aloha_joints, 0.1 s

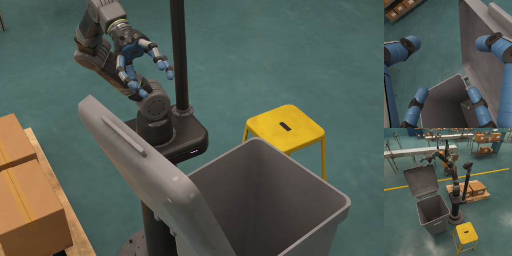R joints 98 40 126 63 140 -72 -17, 492 -185 1429, 88 10 -47, -43 -28 -86, 97, tips 0 -57 146, 57 0 147, 0 56 147, -56 0 147. Camera 1562 -626 2183, -70 36 -62, 48 88 -4
[1.704, 0.692, 2.207, 1.103, 2.437, -1.250, -0.292, 0.65, 0.000, -0.057, 0.146, 0.057, 0.000, 0.147, 0.000, 0.056, 0.147, -0.056, 0.000, 0.147]

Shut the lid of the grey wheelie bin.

[1.700, 0.763, 2.201, 0.990, 2.434, -1.242, -0.320, 0.65, 0.000, -0.057, 0.146, 0.057, 0.000, 0.147, 0.000, 0.057, 0.147, -0.057, 0.000, 0.147]
